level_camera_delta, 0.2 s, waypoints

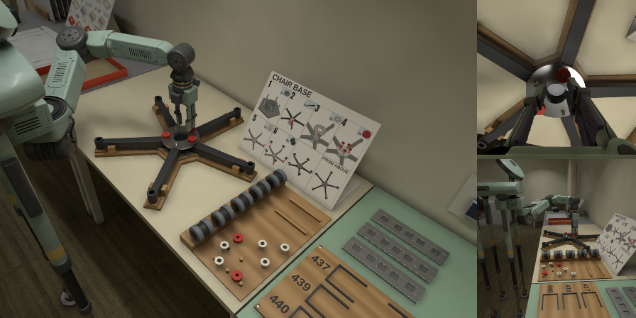R -149 726 1016, 0 100 0, 87 0 -50, 36. Base. Camera 828, 4 66 75, 100 -6 0

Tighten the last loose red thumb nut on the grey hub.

R506501502500452500500
